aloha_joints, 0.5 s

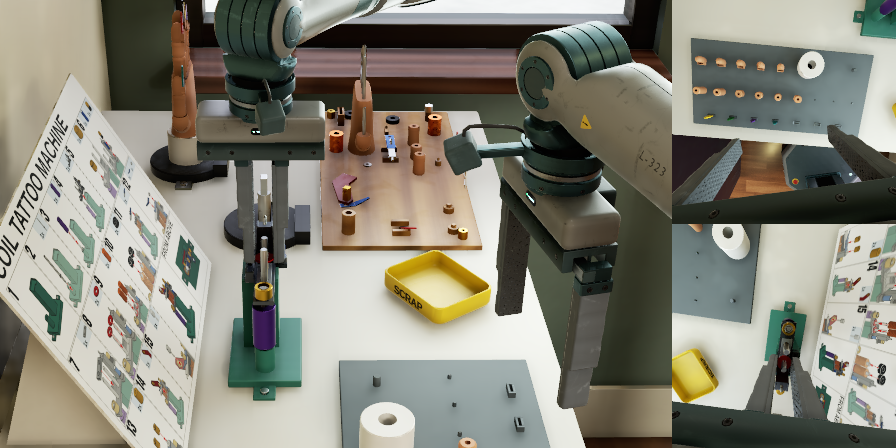R joints 74 17 -73 71 71 -96 -26, 717 -94 132, 0 0 -100, 97 -23 0, 20. L joints 73 42 -73 118 81 -101 73, 528 196 178, 0 0 -100, 0 -100 0, 128. Torso joints 755. Base. Camera 914 925 767, -23 -83 -50, -97 25 1
[1.272, 0.735, -1.268, 2.063, 1.418, -1.761, 1.281, 1.00, 1.295, 0.296, -1.270, 1.239, 1.246, -1.684, -0.454, 0.16, 0.755, 0.000, 0.000, 0.000]

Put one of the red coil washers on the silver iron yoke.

[1.272, 0.735, -1.268, 2.063, 1.418, -1.761, 1.281, 1.00, 1.285, 0.295, -1.272, 1.237, 1.239, -1.673, -0.456, 0.13, 0.755, 0.000, 0.000, 0.000]
